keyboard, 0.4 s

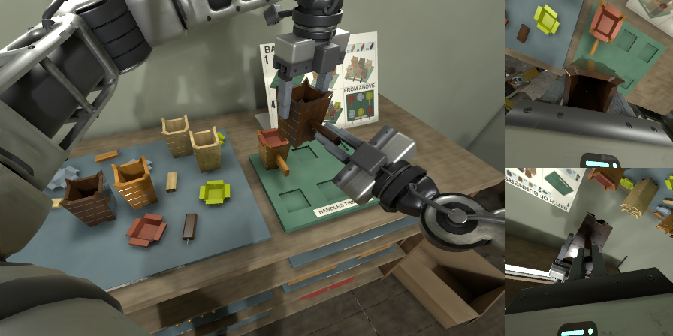R 130 244 327, -51 1 86, -65 65 -40, 13. L 92 224 391, 0 100 0, 86 0 50, 71. Base. Head 26 45. Camera 1339, 0 71 71, 100 0 0

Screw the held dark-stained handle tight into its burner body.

R> f1 k9 j16 x13 L> x10
